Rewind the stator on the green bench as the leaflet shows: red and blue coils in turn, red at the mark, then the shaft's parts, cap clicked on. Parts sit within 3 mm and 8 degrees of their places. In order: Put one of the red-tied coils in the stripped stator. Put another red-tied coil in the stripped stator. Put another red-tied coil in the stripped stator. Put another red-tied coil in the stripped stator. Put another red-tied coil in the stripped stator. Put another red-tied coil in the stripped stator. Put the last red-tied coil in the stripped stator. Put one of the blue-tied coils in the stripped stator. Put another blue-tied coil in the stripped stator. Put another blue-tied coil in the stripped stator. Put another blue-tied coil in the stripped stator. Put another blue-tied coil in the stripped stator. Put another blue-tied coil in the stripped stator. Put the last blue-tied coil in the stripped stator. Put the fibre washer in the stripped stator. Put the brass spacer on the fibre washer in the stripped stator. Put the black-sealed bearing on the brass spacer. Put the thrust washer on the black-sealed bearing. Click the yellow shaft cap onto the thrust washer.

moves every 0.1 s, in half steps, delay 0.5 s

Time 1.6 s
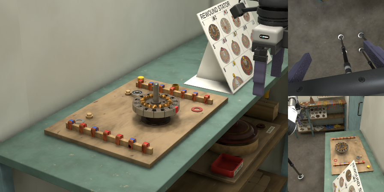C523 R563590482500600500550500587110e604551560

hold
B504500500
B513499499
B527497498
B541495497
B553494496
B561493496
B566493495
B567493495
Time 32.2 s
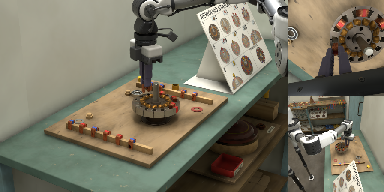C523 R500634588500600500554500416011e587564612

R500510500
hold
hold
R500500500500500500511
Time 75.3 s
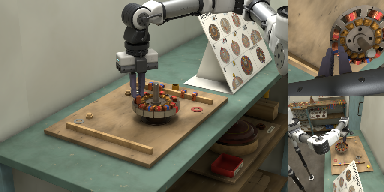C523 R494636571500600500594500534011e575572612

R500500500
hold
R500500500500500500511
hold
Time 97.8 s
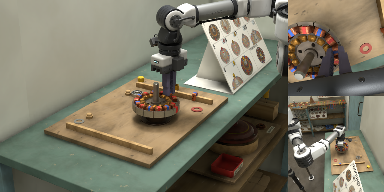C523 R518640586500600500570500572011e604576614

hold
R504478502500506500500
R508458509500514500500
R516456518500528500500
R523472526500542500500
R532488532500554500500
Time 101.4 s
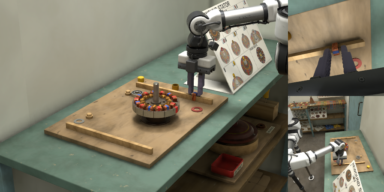C523 R540650610500600500585500448014e630576607

R500480500
R499462498
R495450492500496500500
R489450479500492500500
R480452461500486500500
R471456443500480500500
R463462426500474500500
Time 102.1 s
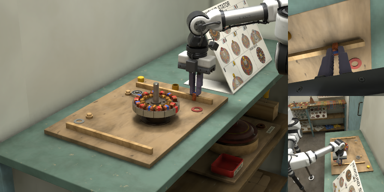C523 R540647610500600500585500448011e630575606

R459468415499470498500
R456474412499468498500
R455482413498468501500
R459494420498472501500
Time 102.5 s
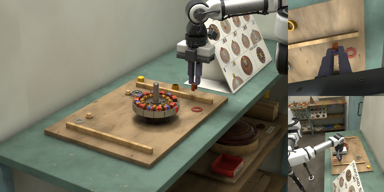C523 R537638604500600501589500454011e627569607

R464504431498476501500
R475512449500482500500
R484512467500488500500
R493508485
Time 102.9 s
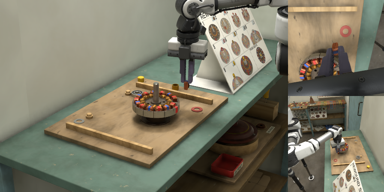C523 R529631588501600501596500473011e615566610

hold
hold
hold
R498510501
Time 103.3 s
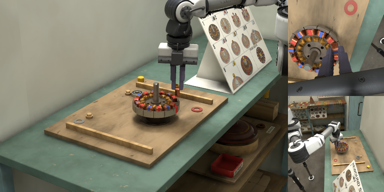C523 R523632575500600500599500488011e605566612

R498520501
R498526501
R500524500
R500522500
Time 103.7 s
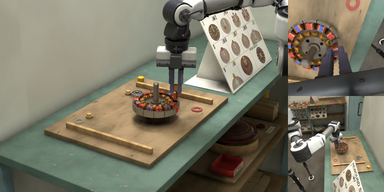C523 R522633574500600500599500489011e604566612

R500518500
R500510500
hold
hold
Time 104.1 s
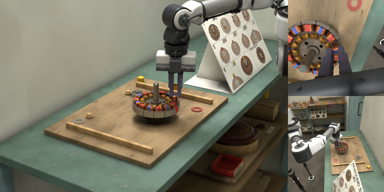C523 R522637574500600500599500489011e603568612

R500500500500500500511
hold
hold
hold
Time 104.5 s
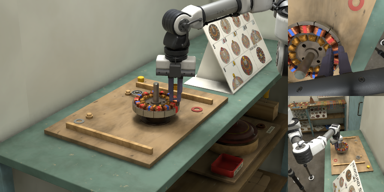C523 R522640574500600500599500489011e603569613

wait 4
R501488502
R506478506
R518474517
R532482529500502500500
R549500547
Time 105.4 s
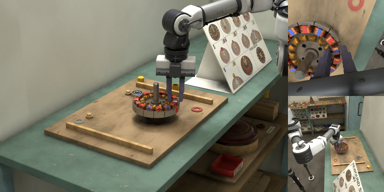C523 R522640574500600500599500489022e603569613

R559520560500502500528
R561544563
R556558555
R542564540
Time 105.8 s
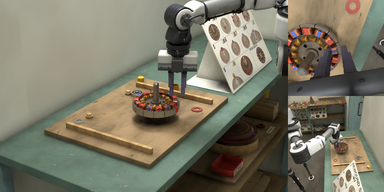C523 R525636577500600500599500489022e609568612

R526556526
R511536514
hold
hold
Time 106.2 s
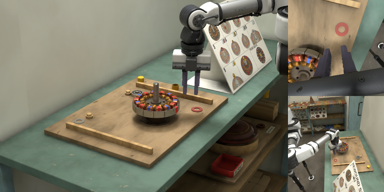C523 R537643589500600500599500488022e625572608

hold
hold
hold
R501508497
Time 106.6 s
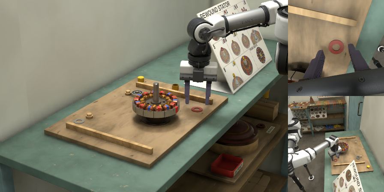C523 R540651592500600500599500488050e628576607

R501516497
R499522498
R500520500
R500518500
R500512500
hold
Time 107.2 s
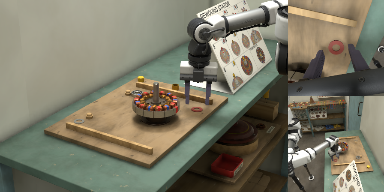C523 R540651592500600500599500488050e628577607

R500502500
R500502500500500500460
R500502500500500500460
R500502500500500500460
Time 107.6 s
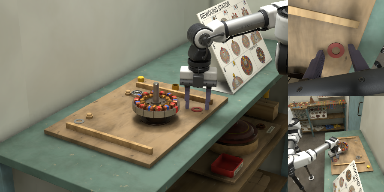C523 R540655592500600500599500488050e628579608

hold
R500502500500500500464
hold
hold
hold
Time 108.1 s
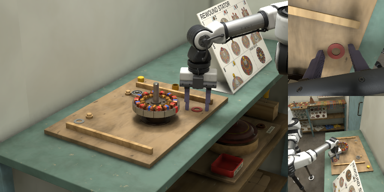C523 R540656592500600500599500488036e628579608

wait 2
R492476495e494496501
R482450490
R465424482
R451412474
R434408466
R426412461
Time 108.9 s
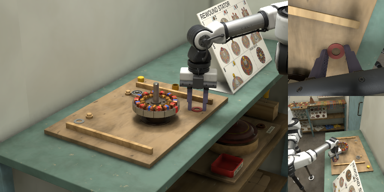C523 R540655592500600500599500488034e627578608

R422420459
R422430459
R430452464
R440474469
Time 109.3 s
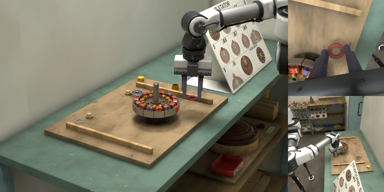C523 R532640588500600500599500488034e618570610

R457496477
R472508485
R487510494
hold
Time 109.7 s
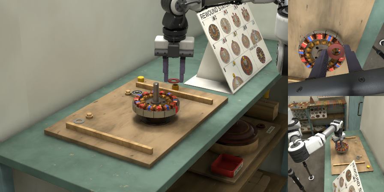C523 R517625580500600500599500488034e600563611

hold
hold
hold
R494504499
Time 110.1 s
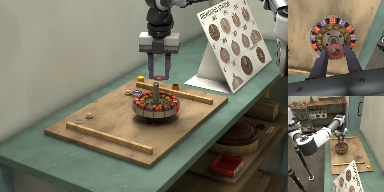C523 R509624576500600500599500488034e592562612

R492510498
R492514498
R496518500
R498526501
R500536500
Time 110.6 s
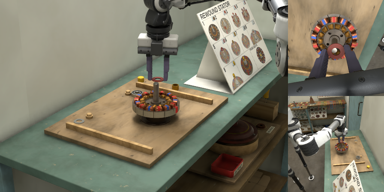C523 R509624576500600500599500488034e592562612

R500542500
R500542500
R500542500
R500540500
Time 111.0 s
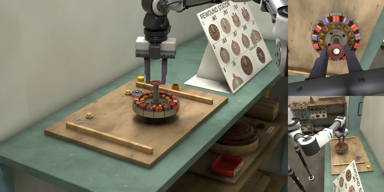C523 R508628576500600500599500488034e590564612

R500530500
R500518500
R500508500
hold
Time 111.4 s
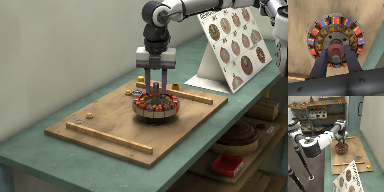C523 R508636576500600500599500488034e590568613

hold
R500500500500500500510
R500500500500500500508
hold
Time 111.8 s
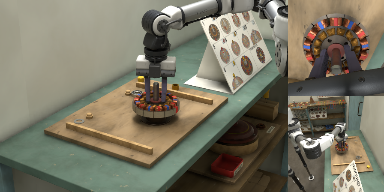C523 R508641576500600500599500488034e589570613

hold
hold
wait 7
R500494500
R501486502
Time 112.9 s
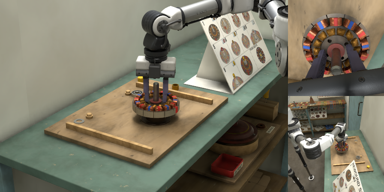C523 R508641576500600500599500488042e589570613

R503480512500502500500
R507480526500504500500
R516482551500506500500
R523488575500510500500
R530496597500512500500
R533506609500514500496
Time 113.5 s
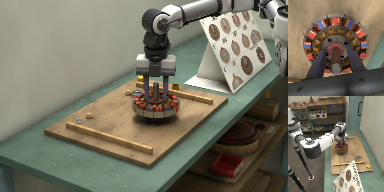C523 R508639576500600500599500488042e590569613

R535516615500514500500
R535522615500516500500
R535526615500516500500
R535528613500514500500
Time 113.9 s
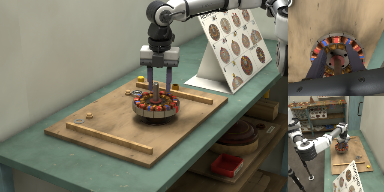C523 R512636590500600500598500482042e599569613

R532532603500512500500
R527534589502512499500
R519534564502510499500
R511528540
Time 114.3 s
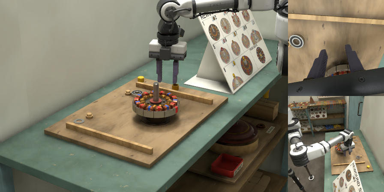C523 R519640613500600500596500471038e609572612

R504516518
R501506506
hold
hold
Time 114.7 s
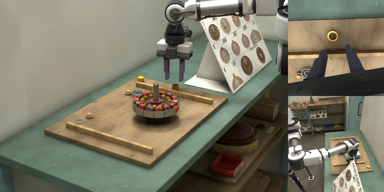C523 R524647631500600500593500464038e612576612

hold
R500510500
R501520502
R501526502
R501524502
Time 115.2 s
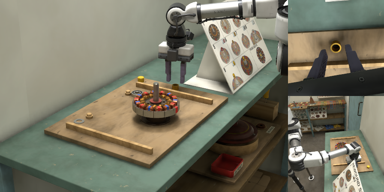C523 R525649634500600500593500463038e612577612

R500518500
R500512500
R500506500
hold
hold
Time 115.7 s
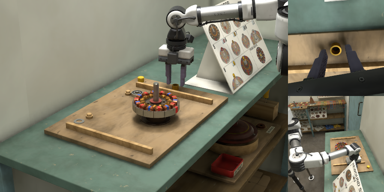C523 R525653634500600500593500463038e612580613

R500500500500500500462
hold
hold
hold
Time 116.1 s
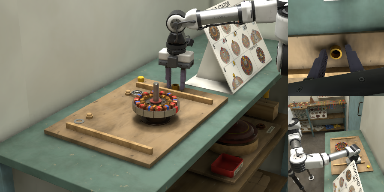C523 R525655634500600500593500463038e612580613

hold
hold
hold
hold
R496488490
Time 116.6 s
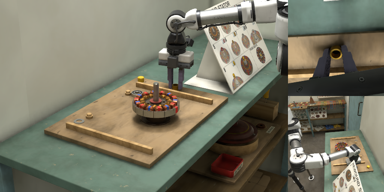C523 R525655634500600500593500463023e612580613

R493474478
R487458456
R481450439
R474444422
R473440411
R471438405
R471438405
